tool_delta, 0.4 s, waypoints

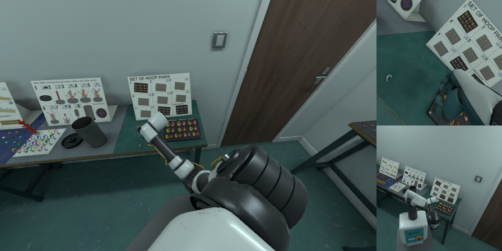R -177 605 495, 2 100 0, -33 1 94, 5, tips 18 33 106, 19 61 108, 6 44 74, -10 40 66, -22 39 59. Base. Head -48 47. Camera 664, 0 74 68, 100 0 0

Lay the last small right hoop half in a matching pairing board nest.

R535502499501500553501t500499500i500500500m500500499r500500500l500500499 B500500500
